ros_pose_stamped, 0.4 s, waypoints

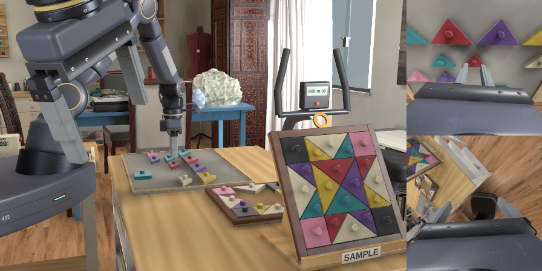R 603 -236 1125, 0 39 -92, 4 -92 -39, 110. L 133 608 861, 0 0 -100, 63 -77 0, 28. Base. Camera 919 -591 1197, -48 86 -19, 87 49 -1
right_pose: {position: {x: 0.6027, y: -0.2360, z: 1.1248}, orientation: {x: -0.980, y: -0.020, z: -0.003, w: 0.198}}
right_gripper: {position: 0.1100}
left_pose: {position: {x: 0.1328, y: 0.6082, z: 0.8612}, orientation: {x: 0.942, y: 0.336, z: 0.000, w: 0.000}}
left_gripper: {position: 0.0281}
base: {forward: 0.0000, left: 0.0000, turn_left: 0.000}

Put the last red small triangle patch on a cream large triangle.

right_pose: {position: {x: 0.6026, y: -0.2359, z: 1.1249}, orientation: {x: -0.980, y: -0.020, z: -0.003, w: 0.199}}
left_pose: {position: {x: 0.1331, y: 0.6080, z: 0.8367}, orientation: {x: 0.940, y: 0.340, z: 0.000, w: 0.000}}
base: {forward: 0.0001, left: 0.0000, turn_left: -0.001}
